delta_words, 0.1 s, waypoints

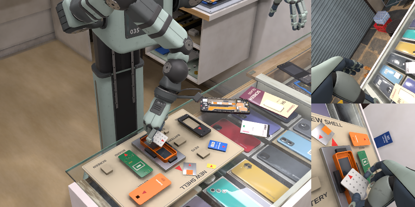R 0 767 851, -12 99 12, -48 5 -88, 24, tips 13 14 91, 14 64 92, 5 38 53, -8 36 47. L 373 501 1060, 0 100 0, -50 0 87, 81, tips 13 10 103, 18 -89 104, 3 -89 105, -11 -90 102. Base. Camera 818, 0 61 80, 100 0 0

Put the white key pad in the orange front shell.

R left 19 down 3 away 6 tipaway 2 cw 18 tipleft 2 close 15t500505499i501495499m500500500r500499501 L near 1 tipaway 0 B500500500
